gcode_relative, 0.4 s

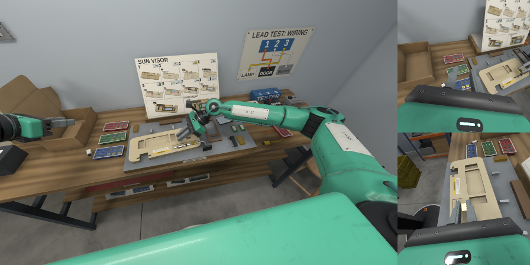R 543 -12 85, -9 78 -62, 99 11 0, 13. L 558 365 240, 73 -34 -59, -43 -91 -1, 30. Base. Head -12 48. Camera 131 -15 561, 65 -14 -74, -20 -98 0

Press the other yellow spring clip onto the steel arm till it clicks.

T1 G91 G1 X-20.3 Y6.5 Z-4.8 A-0.1 B0.0 C-1.4 S0.0
T2 G91 G1 X0.3 Y0.1 Z-0.2
